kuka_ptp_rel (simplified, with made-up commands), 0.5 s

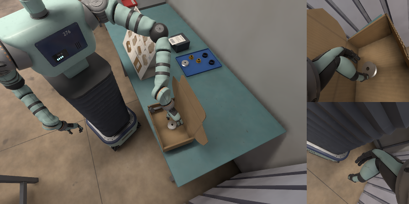R joints -39 12 -6 103 51 -57 -75, 101 -265 611, 4 -29 -96, 36 90 -26, 39, tips 13 13 105, 18 65 106, 4 65 106. L joints 74 41 -91 77 57 -56 96, 601 161 836, 0 0 -100, -100 -6 0, 48, tips 13 -9 105, 18 -69 105, 3 -68 105. Torso joints 288. Base. Camera 744 -124 1589, -35 35 -87, 74 68 -3

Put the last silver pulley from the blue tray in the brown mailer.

R: PTP_REL {A1 -0.02, A2 -0.02, A3 -0.01, A4 0.04, A5 -0.05, A6 -0.02, A7 0.03}
R: GRIP(39.6)
L: PTP_REL {A1 8.55, A2 14.54, A3 1.33, A4 18.93, A5 10.56, A6 -4.66, A7 -6.02}
L: GRIP(80.5)
L: SET_thumb({thumb_x -0.9, thumb_y 15.7, thumb_z 0.1})
L: SET_index({index_x 0.0, index_y -15.8, index_z 0.1})
L: SET_middle({middle_x 0.0, middle_y -16.7, middle_z 0.0})
